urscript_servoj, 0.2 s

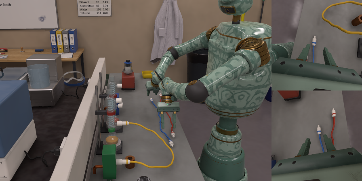R joints 61 37 -90 100 94 -139 20, 419 -285 83, 9 -60 -80, -99 -16 0, 45. L joints 67 23 -96 99 110 -138 41, 385 171 86, 1 50 -87, 100 -2 0, 45. Torso joints 440. Base. Camera 603 1271 711, -4 -93 -36, -100 5 0
servoj([1.0713, 0.6441, -1.5660, 1.7506, 1.6445, -2.4175, 0.3418]) # right
rq_move(150) # right
servoj([1.1761, 0.4014, -1.6821, 1.7240, 1.9155, -2.4026, 0.7135]) # left
rq_move(150) # left
set_torso([0.440])
set_base([0.000, 0.000, 0.0000])

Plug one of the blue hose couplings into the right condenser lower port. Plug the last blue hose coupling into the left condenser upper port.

servoj([1.0445, 0.6607, -1.5584, 1.7102, 1.6182, -2.3773, 0.3371]) # right
servoj([1.1568, 0.4004, -1.6820, 1.6960, 1.9140, -2.3691, 0.7495]) # left
